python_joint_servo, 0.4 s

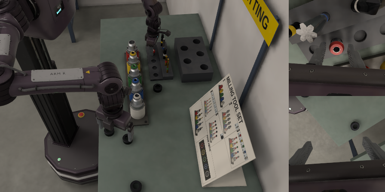R joints 97 67 -107 101 -79 1 45, 453 -359 311, -1 0 -100, 98 -20 -1, 110. L joints 68 53 -124 75 -37 -1 -68, 413 393 45, 0 0 -100, -6 -100 0, 47. Torso joints 920. Base. Camera 696 -850 1174, -17 61 -78, 97 25 -1
right.servo_j([1.696, 1.168, -1.875, 1.756, -1.381, 0.015, 0.785])
right.gripper.move(0.110)
left.servo_j([1.183, 0.924, -2.156, 1.301, -0.644, -0.015, -1.184])
left.gripper.move(0.047)
torso.move(0.920)
base.move(0.000, 0.000, 0.000)

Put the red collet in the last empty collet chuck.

right.servo_j([1.695, 1.167, -1.875, 1.755, -1.381, 0.015, 0.784])
left.servo_j([1.185, 0.920, -2.157, 1.300, -0.651, -0.021, -1.181])
left.gripper.move(0.021)
